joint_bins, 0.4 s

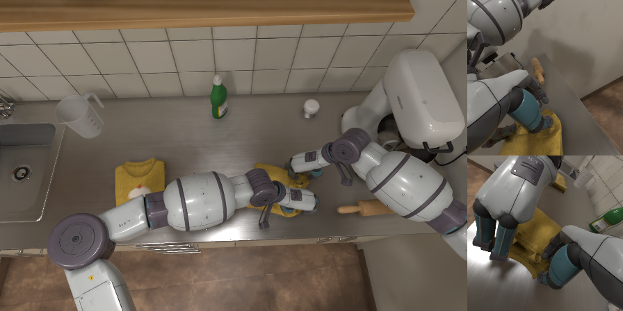R joints 125 32 -97 84 111 -65 -39, 789 -38 44, -1 -18 -98, 7 98 -18, 31, tips 21 32 153, 30 84 154, 6 84 154. L joints 128 43 -104 110 110 -35 -23, 664 -24 46, 2 -17 -98, -18 97 -17, 32, tips 21 -32 153, 30 -84 154, 6 -84 154. Torso joints 391. Camera 440 171 941, 40 6 -91, 14 -99 0

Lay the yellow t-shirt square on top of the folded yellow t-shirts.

129 134 126 131 130 128 124 66 128 128 128 128 128 128 128 128 128 128 121 127 127 123 131 136 67 128 128 128 128 128 128 128 128 128 129
